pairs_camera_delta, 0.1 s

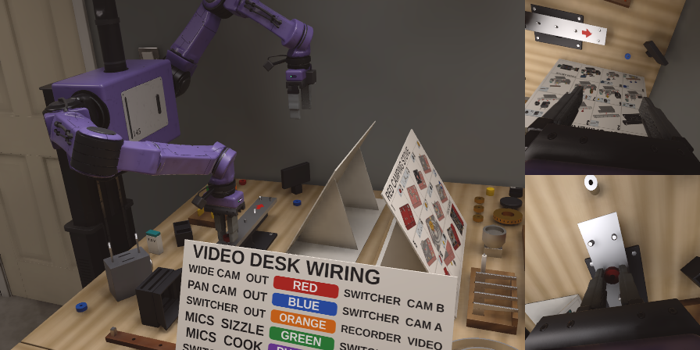R -91 157 1406, 8 93 37, -89 -10 44, 24. L 111 -189 1556, 8 92 37, 38 -37 85, 94. Base. Camera 755, -8 -92 -37

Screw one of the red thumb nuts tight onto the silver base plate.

R: position x=+0 y=+0 z=+0 rotation rx=+3.0 ry=+36.1 rz=+14.6 grip=-24 | L: position x=+0 y=+0 z=+0 | base forward=+0 left=+0 turn_left=+0.0
